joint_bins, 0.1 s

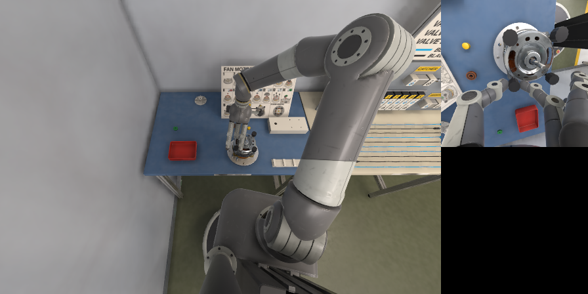R joints 10 41 39 110 -43 57 -152, 491 189 139, -17 0 -99, -99 -2 17, 21, tips 0 -24 176, 30 114 166, 0 20 177, -30 117 164. Torso joints 873. Base. Camera 3 170 873, 46 10 -88, 21 -98 0

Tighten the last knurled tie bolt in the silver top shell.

120 119 116 135 144 112 153 9 128 128 128 128 126 129 128 128 128 128 126 129 128 128 128 128
